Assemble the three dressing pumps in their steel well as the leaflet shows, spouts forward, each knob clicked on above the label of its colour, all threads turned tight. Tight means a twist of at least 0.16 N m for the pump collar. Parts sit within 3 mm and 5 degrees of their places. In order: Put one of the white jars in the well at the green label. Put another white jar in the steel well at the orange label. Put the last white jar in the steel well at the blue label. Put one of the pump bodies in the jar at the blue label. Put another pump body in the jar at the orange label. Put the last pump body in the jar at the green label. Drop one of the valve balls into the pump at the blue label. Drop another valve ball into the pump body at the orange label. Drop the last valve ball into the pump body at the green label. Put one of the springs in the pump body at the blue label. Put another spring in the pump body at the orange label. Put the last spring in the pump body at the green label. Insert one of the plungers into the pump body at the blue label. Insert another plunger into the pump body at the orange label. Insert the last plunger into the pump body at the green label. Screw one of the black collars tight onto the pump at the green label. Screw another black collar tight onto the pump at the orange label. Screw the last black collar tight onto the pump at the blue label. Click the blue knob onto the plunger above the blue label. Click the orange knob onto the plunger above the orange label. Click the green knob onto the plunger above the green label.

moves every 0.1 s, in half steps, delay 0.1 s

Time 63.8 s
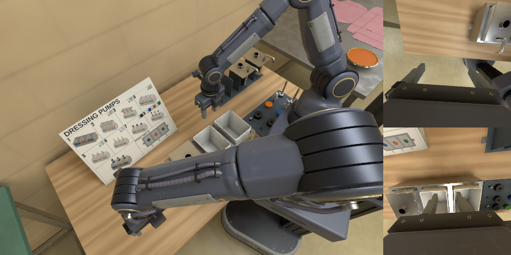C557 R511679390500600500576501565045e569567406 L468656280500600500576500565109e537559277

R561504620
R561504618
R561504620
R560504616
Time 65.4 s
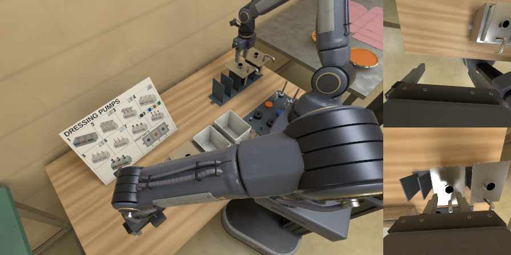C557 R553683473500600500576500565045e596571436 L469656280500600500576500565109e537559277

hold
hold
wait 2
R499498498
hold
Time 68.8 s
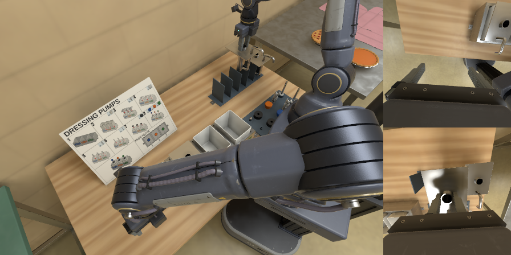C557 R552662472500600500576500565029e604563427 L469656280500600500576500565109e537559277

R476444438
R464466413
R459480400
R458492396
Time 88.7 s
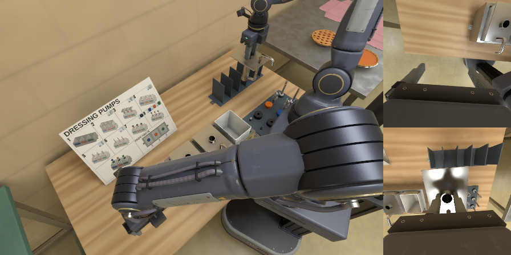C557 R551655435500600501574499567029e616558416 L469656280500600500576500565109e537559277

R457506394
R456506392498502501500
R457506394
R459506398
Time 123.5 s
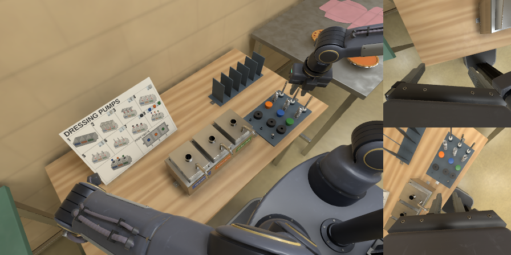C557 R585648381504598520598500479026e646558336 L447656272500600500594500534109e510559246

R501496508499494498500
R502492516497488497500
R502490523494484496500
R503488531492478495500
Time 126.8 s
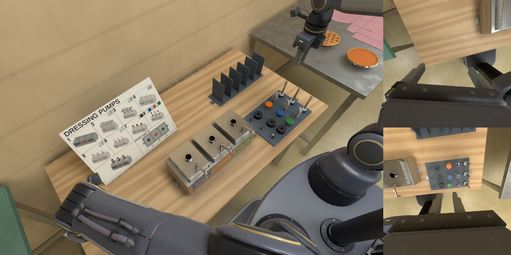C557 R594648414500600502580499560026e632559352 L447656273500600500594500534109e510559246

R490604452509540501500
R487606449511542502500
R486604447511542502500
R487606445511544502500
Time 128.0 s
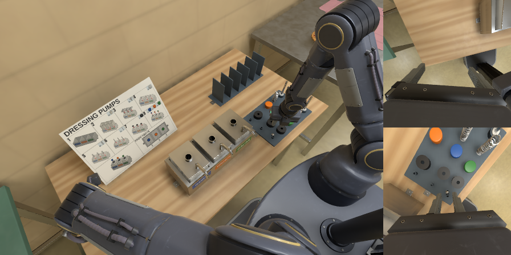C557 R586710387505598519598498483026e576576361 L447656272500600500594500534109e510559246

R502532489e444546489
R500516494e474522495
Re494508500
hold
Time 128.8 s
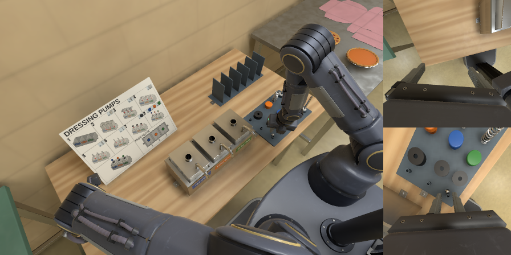C557 R586719385505598521598500479026e561589360 L447656272500600500594500534109e510559246

R503540507
R505534507
R504524505
R501512502
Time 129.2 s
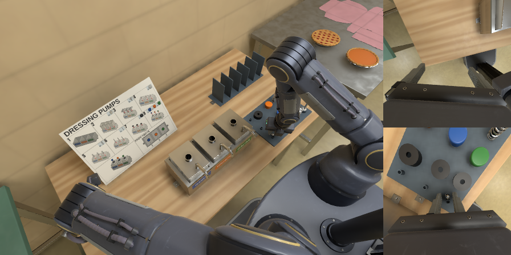C557 R587727387505598520598500479026e557598362 L447656272500600500594500534109e510559246

hold
hold
R502498499500500500474
hold
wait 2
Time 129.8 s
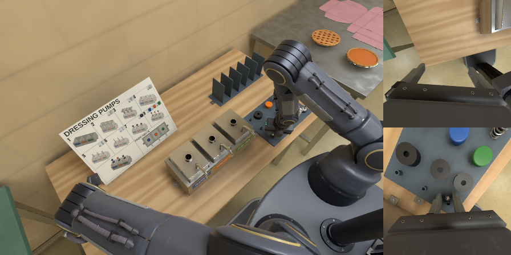C557 R586728387505598521598500479026e557598362 L447656272500600500594500534109e510559246

hold
hold
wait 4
R503500501
hold
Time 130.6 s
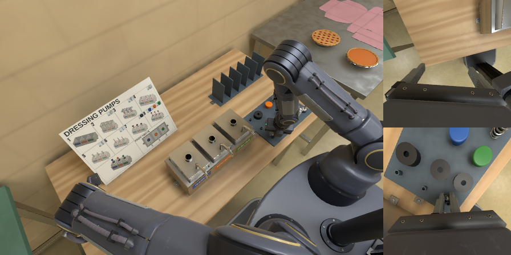C557 R586728387505598521598500479012e557598362 L447656272500600500594500534109e510559246

hold
hold
R500482496
R499462492
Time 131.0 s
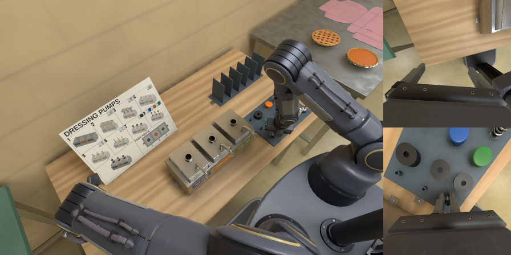C557 R586728387505598520598500479012e557597362 L447656272500600500594500534109e510559246

R492436486498494501500
R481414479495484498500
R459406477490470495500
R439408481487456494500
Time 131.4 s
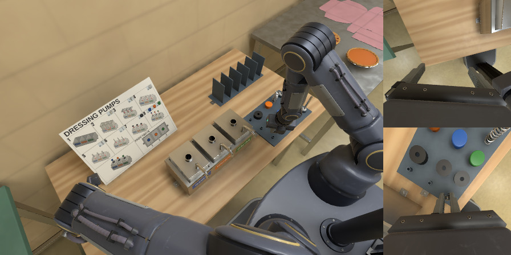C557 R584716384504598519599499484012e567582359 L447656272500600500594500534109e510559246

R421416490487446494500
R408422495488444496500
R398432496486446497500
R393442496487446499500
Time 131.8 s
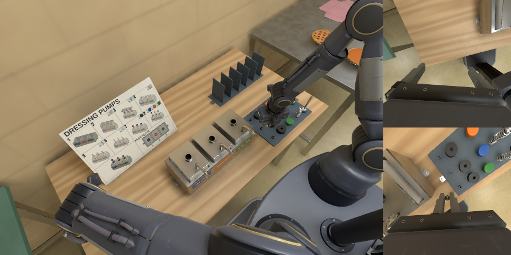C557 R566696382502599511597495525012e599568365 L448656272500600500594500534109e510559246

R392452497487446501500
R398462496487452501500
R409470498490464502500
R425482501494474502500
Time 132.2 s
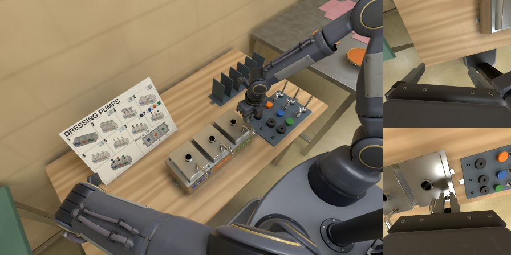C557 R543686381501600502582498558012e596572370 L447656272500600500594500534109e510559246

R449498500498486501500
R472512500
R489520500
R498520501
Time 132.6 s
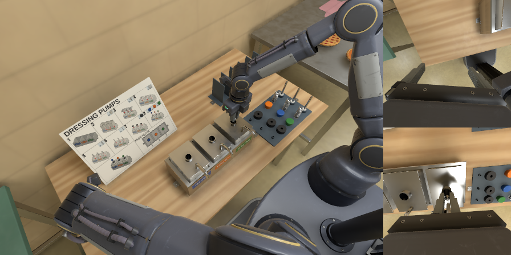C557 R533687381500600500576499565012e591576372 L447656272500600500594500534109e510559246

R502512499
hold
hold
hold
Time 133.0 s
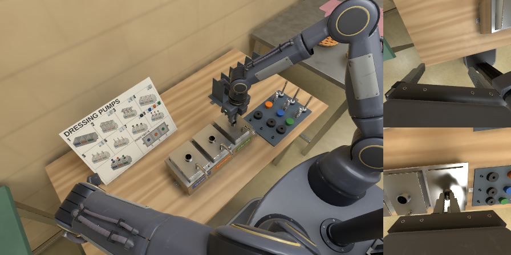C557 R533689382500600501576500565012e590576372 L447656272500600500594500534109e510559246

R503500501498500501520
hold
hold
hold
hold
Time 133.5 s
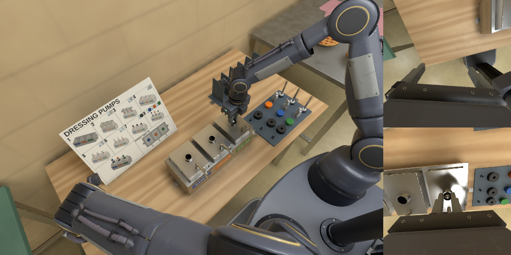C557 R533689382500600500576500565031e590577372 L447656272500600500594500534109e510559246

hold
R502498499
hold
hold
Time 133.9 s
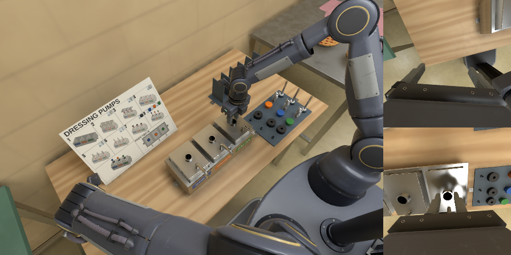C557 R533689382500600500576500565032e590577372 L447656272500600500594500534109e510559246

hold
hold
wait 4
R505488502500500500504
R511478506
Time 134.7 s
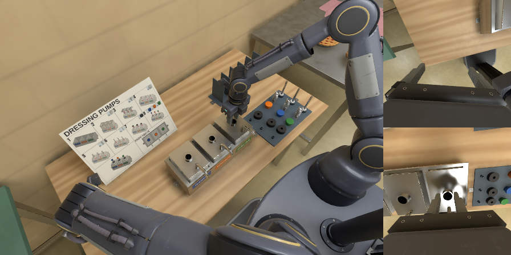C557 R533689382500600500576500565032e590576372 L447656272500600500594500534109e510559246

R527482526
R546496547
R568510570
R582518586
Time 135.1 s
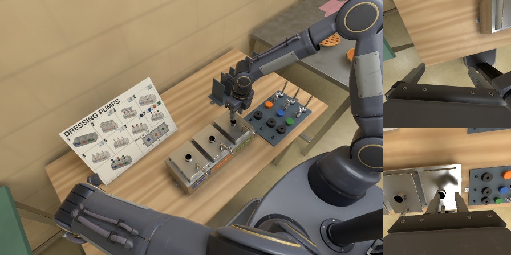C557 R540686389500600500576500565036e598575375 L447656272500600500594500534109e510559246

R590524594
R593528597
R592530595e555526537
R592530595
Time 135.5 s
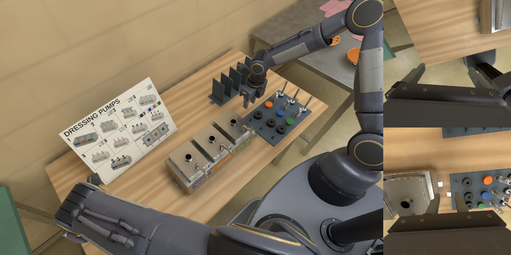C557 R556691406500600499576500565036e606578380 L447656272500600500594500534109e510559246

R592530595
R589530592
R587532591
R583532588
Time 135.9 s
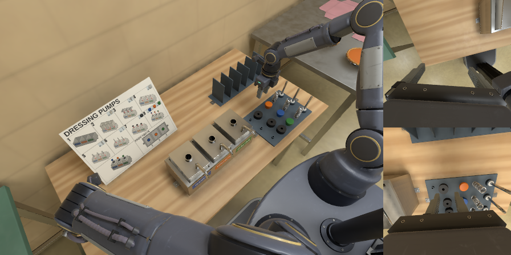C557 R577699428500600499576501565036e618587389 L447656272500600500594500534109e510559246

R572526575
R559520559503498501500
R542514542
R528510528
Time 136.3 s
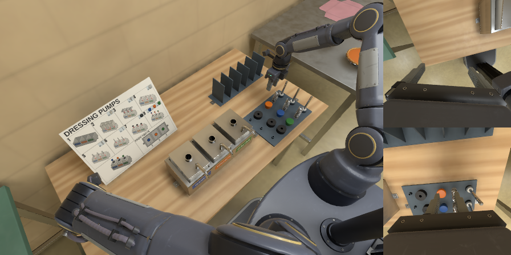C557 R592704443499600500576501565036e624594393 L448656273500600500594500534109e510559246

R511504513
R503500503
hold
hold
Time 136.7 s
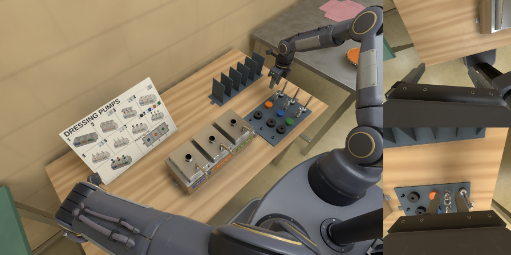C557 R594705446500600500576500565036e624596394 L448656273500600500594500534109e510559246

hold
hold
R499496496
hold
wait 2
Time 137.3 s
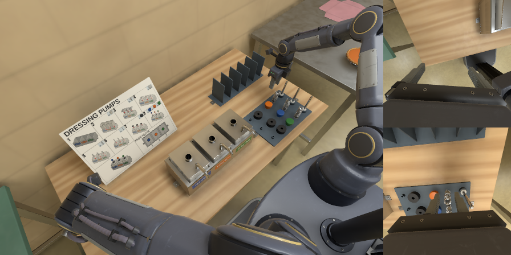C557 R594705445500600500576500565036e624595394 L448656273500600500594500534109e510559246

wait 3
R509496490
R517496478
R525502469
R526514468
R517528478499502498500
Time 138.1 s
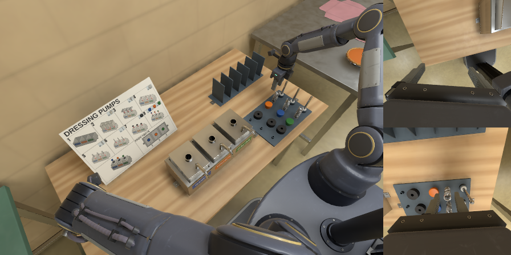C557 R596705442499600500576500565036e626593392 L448656273500600500594500534109e510559246

R507538491
R499536498500500500500
R502528499e505522513
R501514497e505514507
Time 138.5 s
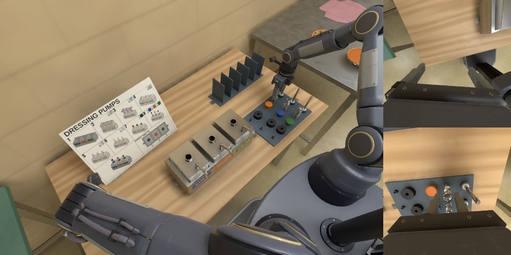C557 R598713439500600500576500565036e626597395 L447656273500600500594500534109e510559246

R501504497
hold
R501498497500500500464
hold
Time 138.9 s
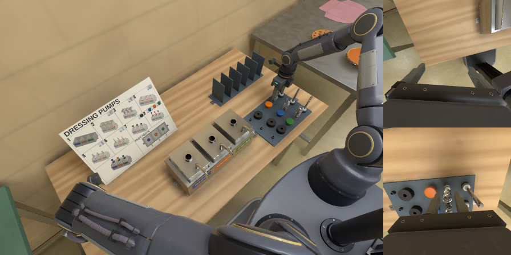C557 R599714439500600500576500565036e627597395 L448656273500600500594500534109e511559246

hold
hold
hold
hold
hold
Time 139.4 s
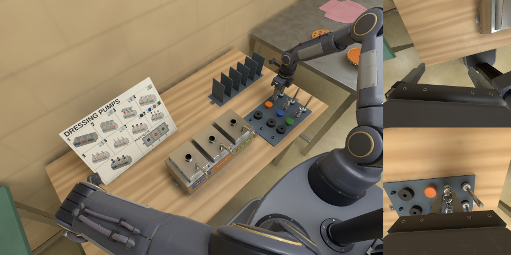C557 R599714439500600500576500565021e627597395 L448656273500600500594500534109e511559246

hold
R500480500
R499458498
R495430493
R485410484
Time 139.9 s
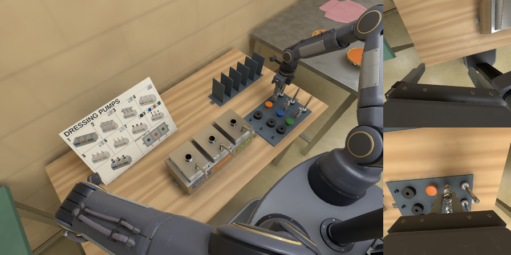C557 R598707439500600500576500565021e628592392 L448656273500600500594500534109e511559246

R466400468
R446404448
R427412434
R420426426
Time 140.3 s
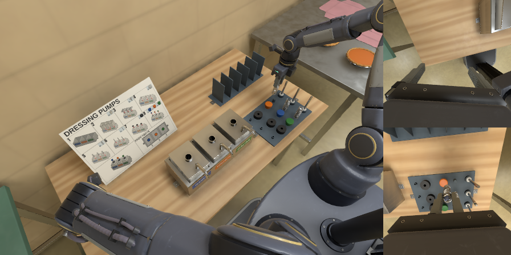C557 R587687430500600500576500565021e625578381 L448656272500600500594500534109e511559246

R416440421
R411450419
R407462416
R407472416e466486485
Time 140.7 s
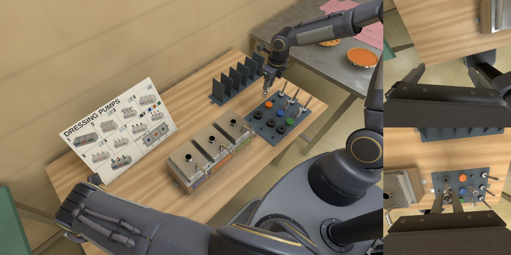C557 R569676413500600500576500565021e619571374 L447656272500600500594500534109e510559246

R405482410
R407490414
R403494411
R404496413
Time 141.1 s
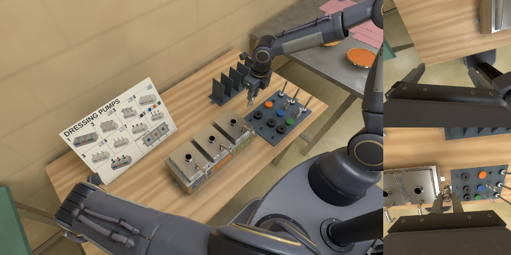C557 R551674397500600500576500565021e612570372 L447656272500600500594500534109e510559246

R406496412
R403496411
R403492411
R406488412
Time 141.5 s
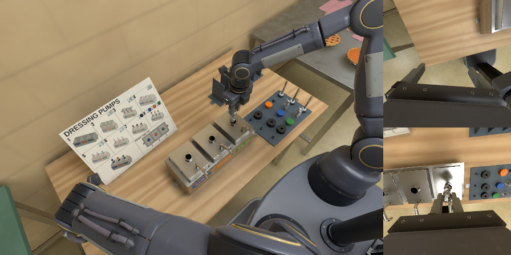C557 R527673376501600500576500565021e593572368 L447656272500600500594500534109e510559246

R407484414e429518476
R404482413
R407482414
R409484413
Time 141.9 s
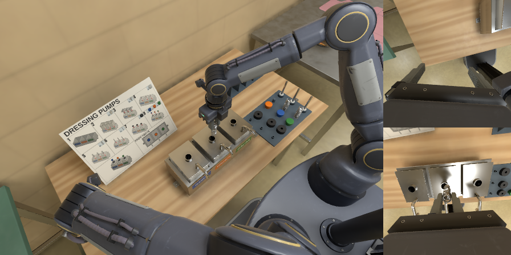C557 R507669358501600500576499565021e577576362 L447656272500600500594500534109e511559246

R410488417499500503500
R421496428
R440510444
R458522458
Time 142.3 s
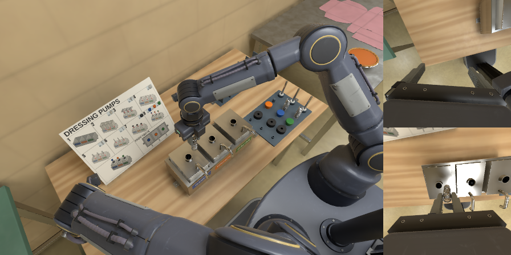C557 R490669343500600500576500565021e563582352 L447656272500600500594500534109e511559246

R478528476
R493526492
hold
R504504500
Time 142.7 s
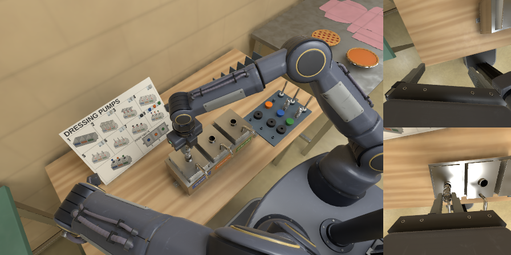C557 R487674340500600500576500565021e559585351 L447656272500600500594500534109e511559246

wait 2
R503498501
hold
R503498503
hold
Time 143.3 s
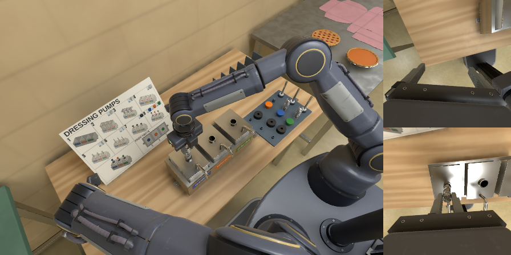C557 R487674340500600500576501565021e559586351 L447656272500600500594500534109e511559246

hold
R504498500
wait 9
R504498499
hold
hold
R502498499
hold
hold
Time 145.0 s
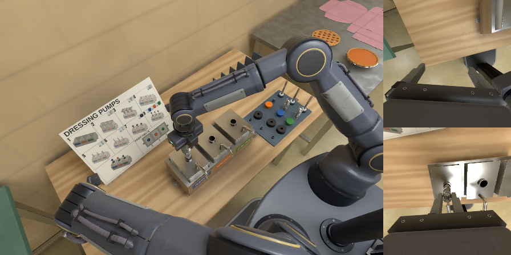C557 R487674340500600500576501565021e559585351 L447656272500600500594500534109e511559246

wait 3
R502502499
R502506499
R504508500
R504508500
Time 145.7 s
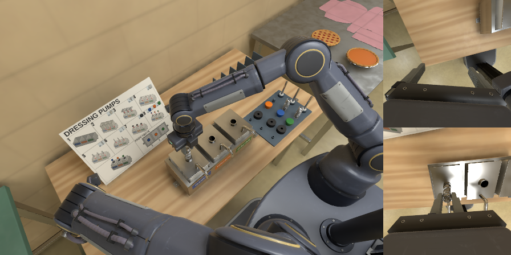C557 R487675340500600500576501565021e559586351 L447656272500600500594500534109e511559246

R503506501
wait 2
R504498499
hold
R504508499
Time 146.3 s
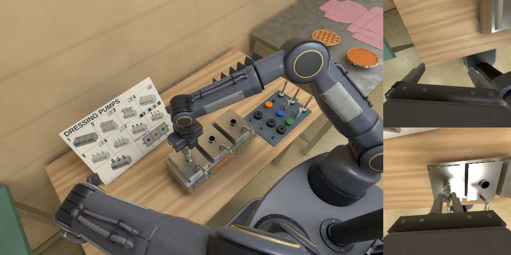C557 R487676340500600500576501565021e559586351 L447656272500600500594500534109e511559246

R502524499
R503542501e487524509
R503552501
R504548500
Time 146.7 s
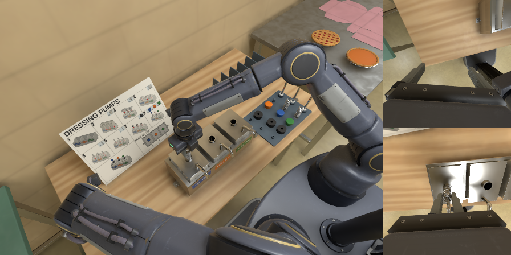C557 R487683340500600500576500565021e556590352 L447656272500600500594500534109e511559246

R504534499
R502518499500498500512
R502508499
hold
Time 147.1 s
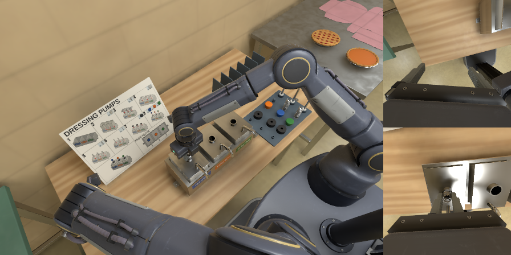C557 R487690340500600500576500565021e555593352 L447656272500600500594500534109e511559246

hold
hold
hold
hold
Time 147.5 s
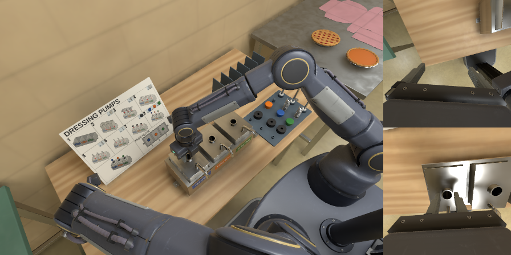C557 R487690340500600500576500565033e555593352 L447656272500600500594500534109e511559246

hold
R504482500
R508468503500502500503
R525464516
R545474532
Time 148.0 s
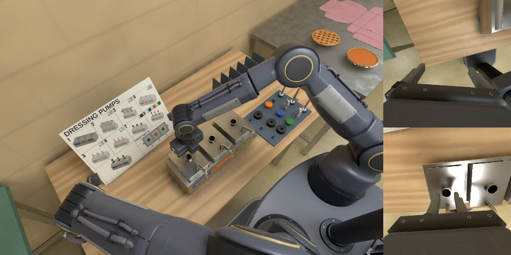C557 R489685341500600500576500565033e557589353 L447656272500600500594500534109e511559246

R570482554
R589492569
R601500579
R606506579e578470551
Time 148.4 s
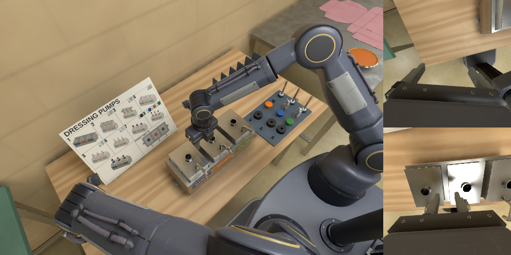C557 R505683355500600500576500565036e571581361 L447656272500600500594500534109e511559246

R606510579e577476550
R603512578e574480542
R601512579e573484534
R604514580e574488531
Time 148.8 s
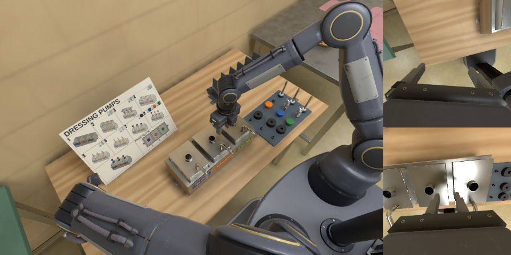C557 R524685369500600499576501565036e583577369 L447656272500600500594500534109e510559246

R603514578e573492528
R606514579e572494526
R601514579e569496523
R603516578e566500522
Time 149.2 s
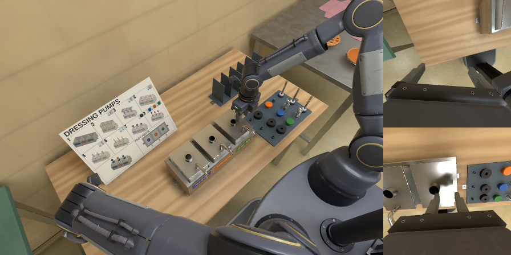C557 R548689388500600499576501565036e603575376 L447656272500600500594500534109e510559246

R600518577e563504519
R603518578e563508519
R600520577
R601522579502500499500
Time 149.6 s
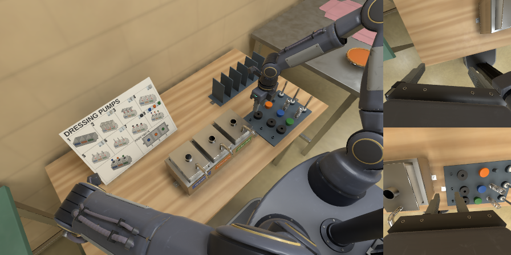C557 R567692402500600499576501565036e613576379 L447656272500600500594500534109e510559246

R600526577
R600528577
R597530574
R591530568
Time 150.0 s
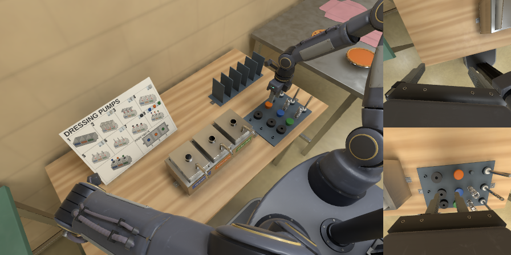C557 R590699421500600500576500565036e626581384 L448656273500600500594500534109e510559246

R578528558
R561524547
R543518533
R527512520
